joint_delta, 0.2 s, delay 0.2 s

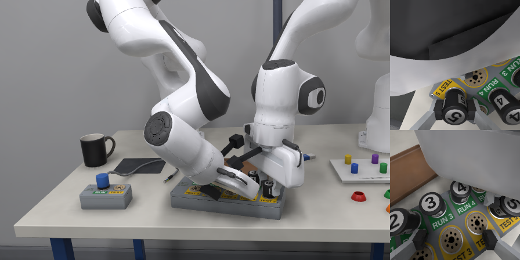R joints -19 45 39 113 10 58 47, 513 -106 55, -57 42 -71, 60 80 0, 80. L joints 36 32 3 119 0 24 -19, 523 -19 66, 5 -7 -100, -84 -54 0, 31. Camera 1305 0 444, -93 -22 -29, -21 97 -7

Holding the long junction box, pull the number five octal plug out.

R511511489492494507512501 L499487501502500503500469
